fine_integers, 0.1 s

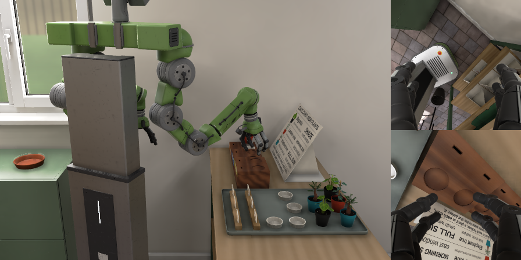R 415 -410 158, 20 -9 -98, 43 90 0, 56, tips 18 -37 146, 18 35 146, -18 35 146, -18 -35 146. L 340 150 117, 0 0 -100, 87 -49 0, 126, tips 18 74 147, 18 -74 147, -18 -74 147, -18 74 147. Base. Camera -1218 -906 797, 86 41 -31, 43 -90 -1
41538,-41031,15824,6391,28525,-662,5585,1842,-3656,14590,1842,3530,14572,-1842,3471,14582,-1842,-3542,14604,34003,14965,11704,27094,15869,-11,12610,1842,7400,14657,1842,-7405,14655,-1842,-7406,14655,-1842,7408,14654,0,0,0

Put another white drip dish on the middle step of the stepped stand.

36718,-44022,15143,6451,28786,-574,6050,1853,-3776,14641,1842,3829,14703,-1842,3869,14612,-1842,-3832,14735,34000,14966,11715,27099,15872,-6,12610,1842,7402,14656,1842,-7410,14652,-1842,-7410,14652,-1842,7410,14652,-19,-1,-1
